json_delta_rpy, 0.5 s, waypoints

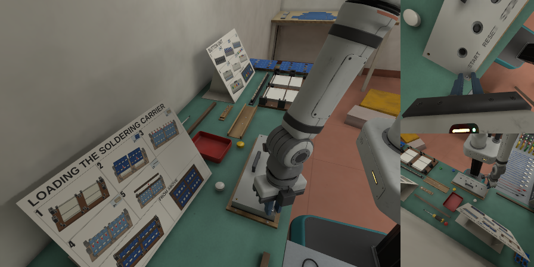R 410 247 850, 0 0 -100, -86 -52 0, 18. Base. Camera 451 613 1370, 30 -73 -61, -94 -33 -6

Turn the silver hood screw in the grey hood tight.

{"arm": {"position": {"x": -0.7, "y": -0.9, "z": 0.5}, "rotation": {"roll": 0.0, "pitch": -0.1, "yaw": 63.0}}}
